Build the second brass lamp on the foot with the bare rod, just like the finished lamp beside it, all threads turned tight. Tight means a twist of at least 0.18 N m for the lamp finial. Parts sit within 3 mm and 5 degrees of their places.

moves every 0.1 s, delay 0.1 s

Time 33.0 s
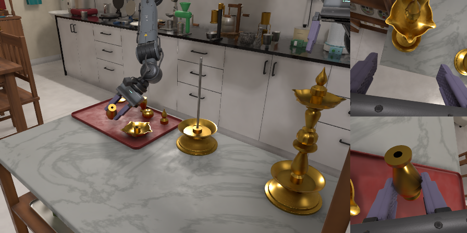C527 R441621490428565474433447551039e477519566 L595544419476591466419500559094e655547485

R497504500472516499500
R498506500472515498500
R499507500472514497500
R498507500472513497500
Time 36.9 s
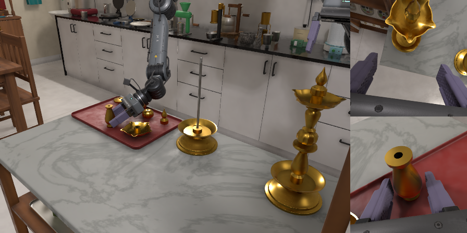C527 R440627490421548462457500590051e489531566 L595544419476591466419501559094e655547485

hold
hold
R500500500501500498500
R500500500502500496500
R499499500502500496500
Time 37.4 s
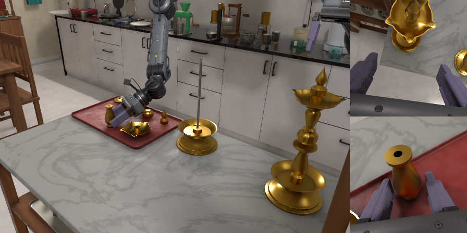C527 R440628490421549463457500590051e488531566 L595544419476591466419501559094e655547485

R499499499502500495500
R500499499502500495500
R500499500503500495500
R500500500503500495500
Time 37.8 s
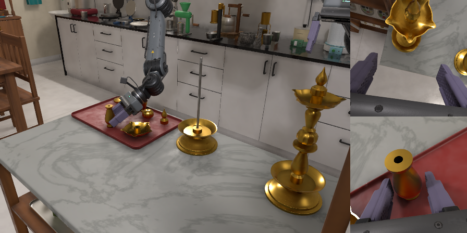C527 R439627490425556464457500590051e485529569 L595544419476591466419500559094e655547485

R499499500502500495500
R500499500502500495500
R500499500502500495500
R500499500502500495500
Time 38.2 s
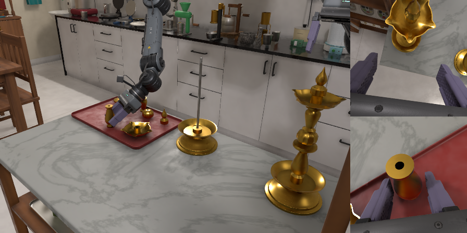C527 R439627490430563467457500590051e482527571 L595544419476591466419500559094e655547485

R500499500502500496500
R500499499502500497500
hold
R500500500500500500500
